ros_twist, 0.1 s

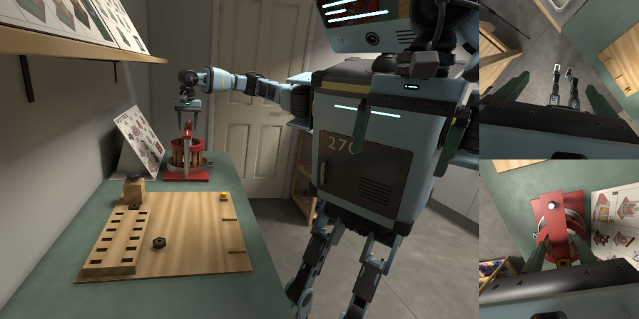R 243 -686 233, -1 -1 -100, 85 -52 -1, 54. L 401 159 384, 0 0 -100, 0 -100 0, 110. Base. Camera 852 258 494, -67 -66 -34, -72 69 8

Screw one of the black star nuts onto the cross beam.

right_twist: {linear: {x: 0.162, y: 0.237, z: -0.073}, angular: {x: 0.03, y: 0.01, z: 0.34}}
right_gripper: {position: 0.054}
left_twist: {linear: {x: 0.000, y: 0.000, z: 0.000}, angular: {x: 0.00, y: 0.00, z: 0.00}}
left_gripper: {position: 0.110}
cmd_vel: {linear: {x: 0.000, y: 0.000}, angular: {z: 0.00}}
